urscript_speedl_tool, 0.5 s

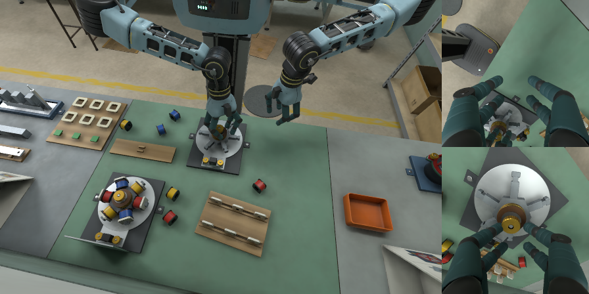R 11 563 414, 9 98 -20, 89 1 45, 30, tips 18 -26 132, 19 21 131, -19 21 131, -19 -21 131. L 188 532 457, 0 100 0, 42 0 -91, 38, tips 19 27 131, 19 -27 131, -19 -27 131, -19 27 131. Base. Camera 647, 0 85 53, 100 0 0

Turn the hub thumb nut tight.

speedl(in_tool([-0.098, -0.016, 0.022, 0.00, 0.00, 0.00]), a=5) # right
rq_move(200) # right
set_thumb([0.000, 0.000, 0.000]) # right
set_index([0.000, 0.000, 0.000]) # right
set_middle([0.000, 0.000, 0.000]) # right
set_ring([0.000, 0.000, 0.000]) # right
speedl(in_tool([0.000, -0.002, -0.001, 0.00, 0.00, 0.00]), a=5) # left
rq_move(167) # left
set_thumb([0.000, 0.000, 0.000]) # left
set_index([0.000, 0.000, 0.000]) # left
set_middle([0.000, 0.000, 0.000]) # left
set_ring([0.000, 0.000, 0.000]) # left
set_base([0.000, 0.000, 0.000])
